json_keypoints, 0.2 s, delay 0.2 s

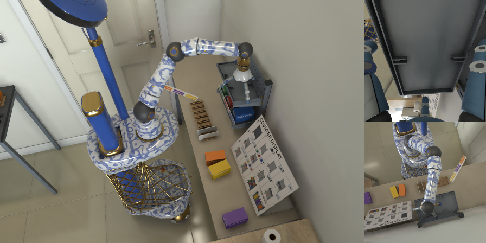R 579 -41 1136, 0 -3 -100, 82 -58 2, 142, tips 0 -99 135, 93 53 133, -86 49 135. Base. Camera 56 -964 2217, 12 60 -79, 95 -29 -8
{"arm": {"points": [579.5, -37.6, 1255.6, 513.1, 5.3, 1134.2, 645.6, -88.1, 1137.1], "thumb": [0.0, -99.2, 135.2], "index": [92.7, 52.7, 132.7], "middle": [-86.1, 49.5, 134.9]}, "base": [0.0, 0.0, 0.000]}

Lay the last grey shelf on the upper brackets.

{"arm": {"points": [557.9, -17.6, 1271.7, 510.4, 16.5, 1139.2, 639.9, -76.7, 1168.0], "thumb": [0.0, -99.1, 135.3], "index": [102.3, 60.1, 115.6], "middle": [-86.6, 49.7, 134.6]}, "base": [-0.1, 0.0, 0.000]}
